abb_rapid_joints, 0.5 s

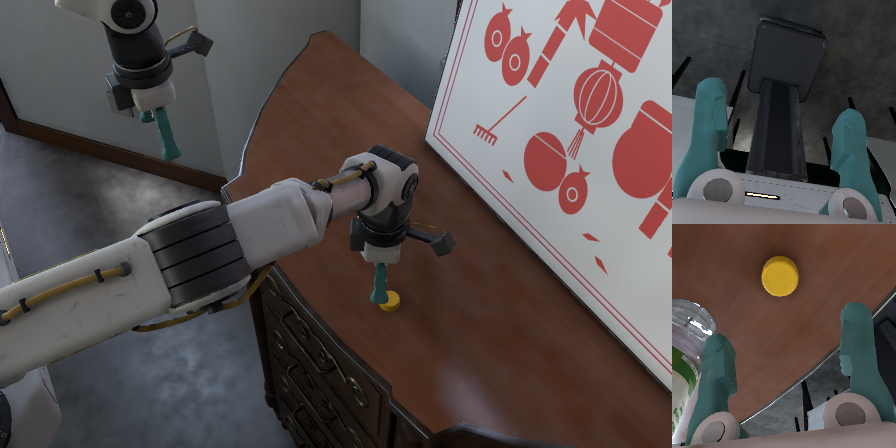R joints 10 78 42 51 133 -64 -121, 607 -101 984, 0 0 -100, -56 -83 0, 72. L joints -11 4 1 120 0 55 12, 387 110 1185, 0 0 -100, 0 -100 0, 72. Torso joints 813. Camera 254 -620 1780, 32 59 -74, 87 -48 -1
T_ROB_R: MoveAbsJ [10.1,78.3,42.3,50.8,132.9,-64.2,-120.7], vmax, fine, tool0;
T_ROB_R: g_MoveTo 72.0;
T_ROB_L: MoveAbsJ [-11.0,4.3,1.0,120.4,-0.1,55.2,12.0], vmax, fine, tool0;
T_ROB_L: g_MoveTo 72.0;
Set_torso [812.8];

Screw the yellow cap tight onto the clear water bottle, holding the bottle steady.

T_ROB_R: MoveAbsJ [8.4,82.7,42.2,44.1,132.7,-65.0,-123.4], vmax, fine, tool0;
T_ROB_R: g_MoveTo 51.0;
T_ROB_L: MoveAbsJ [-11.0,4.5,1.0,120.4,-0.1,55.1,12.0], vmax, fine, tool0;
